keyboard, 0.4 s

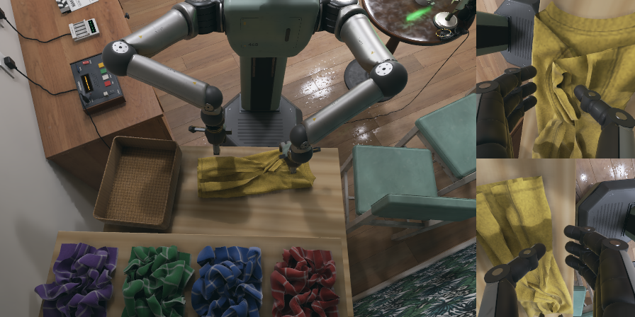R -108 1161 530, 0 100 -1, 2 1 100, 25, tips 0 -22 144, 23 20 146, 0 20 146, -23 20 146. L 167 1199 489, -4 95 30, 14 31 -94, 49, tips 0 34 145, 23 -33 146, 0 -33 146, -23 -33 147. Base. Camera 2008, -2 93 38, 100 3 0

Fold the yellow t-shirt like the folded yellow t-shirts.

L> d1 f18 w1
